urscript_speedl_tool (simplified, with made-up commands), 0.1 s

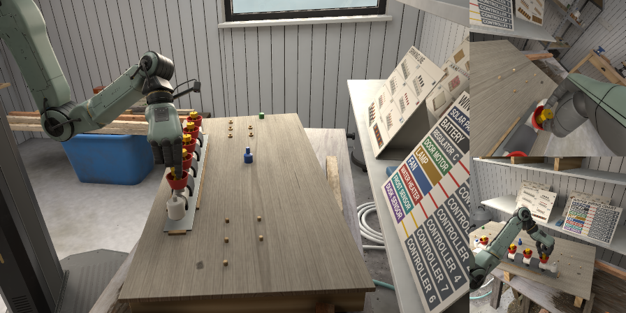R -171 416 794, 2 100 0, 15 -1 -99, 8, tips 9 36 148, 22 71 150, 8 54 75, -14 52 67. Base. Camera 1264, -3 44 90, 100 7 0

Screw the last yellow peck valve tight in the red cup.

speedl(in_tool([-0.011, -0.007, -0.009, 0.07, -0.13, -0.33]), a=5)
rq_move(255)
set_thumb([-0.085, -0.087, 0.042])
set_index([-0.021, 0.062, 0.031])
set_middle([0.000, 0.000, 0.000])
set_ring([0.000, 0.000, 0.000])
set_base([0.000, 0.000, 0.00])
